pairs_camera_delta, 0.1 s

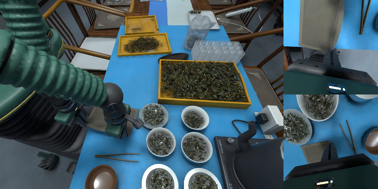R -71 154 587, 5 57 82, -26 80 -54, 4. L -247 121 619, 5 57 82, -27 80 -54, 6. Base. Camera 1358, -4 -60 -80

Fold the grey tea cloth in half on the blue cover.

R: position x=+7 y=-35 z=-3 rotation rx=-3.2 ry=-0.7 rz=+0.7 grip=-4 | L: position x=+8 y=-36 z=-1 rotation rx=-3.2 ry=-0.7 rz=+0.7 grip=+1 | base forward=+0 left=+0 turn_left=+0.0
